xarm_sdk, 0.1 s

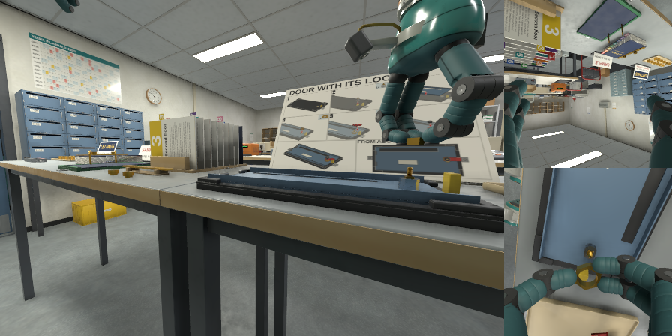R 449 18 67, 1 1 -100, 90 44 1, 17, tips 0 -20 129, 12 12 130, -12 17 131. L 207 579 334, 65 58 -50, -63 77 8, 126, tips 0 75 145, 12 -74 147, -12 -74 147. Base. Camera 166 54 60, 81 58 -9, 58 -81 0
right.set_servo_cartesian([448.9, 17.8, 66.7, 179.3, -0.1, 115.8])
right.set_gripper_position(116)
right.move_thumb(0.0, -19.9, 129.2)
right.move_index(11.5, 12.3, 129.9)
right.move_middle(-11.5, 16.6, 130.6)
left.set_servo_cartesian([206.5, 578.7, 334.4, 171.0, 59.8, -148.8])
left.set_gripper_position(850)
left.move_thumb(0.0, 75.1, 145.4)
left.move_index(11.5, -74.0, 146.6)
left.move_middle(-11.5, -74.0, 146.6)
base.move(0.0, 0.0, 0.0)

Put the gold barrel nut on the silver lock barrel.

right.set_servo_cartesian([449.1, 19.2, 53.7, 179.2, 0.0, 115.9])
right.set_gripper_position(18)
right.move_thumb(0.0, -15.8, 127.2)
right.move_index(11.5, 10.3, 129.0)
right.move_middle(-11.5, 11.6, 128.7)
left.set_servo_cartesian([206.4, 578.0, 334.8, 171.0, 59.8, -148.9])
base.move(0.0, -0.2, 0.0)
